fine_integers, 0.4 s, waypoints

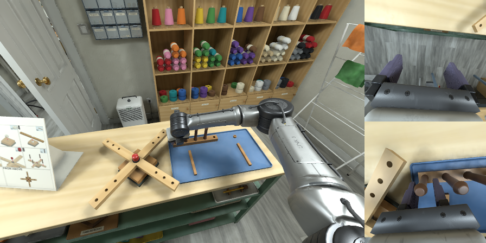R 553 -385 927, 31 -19 -93, -53 -85 0, 34. L 596 270 1106, 21 -19 -96, -64 -77 1, 94. Base. Camera 217 -61 1469, 50 -54 -67, -73 -68 0
55307,-38539,92707,28743,-8185,5507,3424,59586,27042,110574,28271,-10262,4030,9400,0,0,0

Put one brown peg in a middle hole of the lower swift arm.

55650,-38764,92306,28740,-8185,5528,24,59578,27039,110567,28251,-10346,4043,9400,14,29,0
